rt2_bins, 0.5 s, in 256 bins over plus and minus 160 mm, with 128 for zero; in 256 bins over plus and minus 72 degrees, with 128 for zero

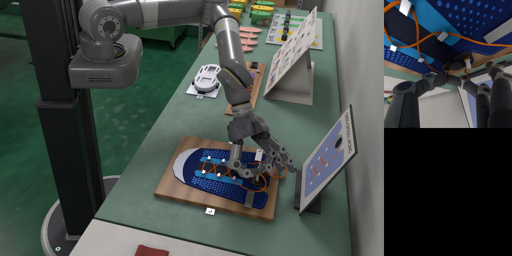R 530 -358 850, 26 -50 -83, 91 41 3, 0, tips 0 -15 158, 30 94 176, 0 9 160, -30 94 176. Base. Camera 324 -1168 1566, 2 82 -57, 100 -1 2

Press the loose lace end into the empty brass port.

0 128 128 124 128 128 128 254 128 133 124 128 128 128 128 121 121 128 128 128 128 128 128
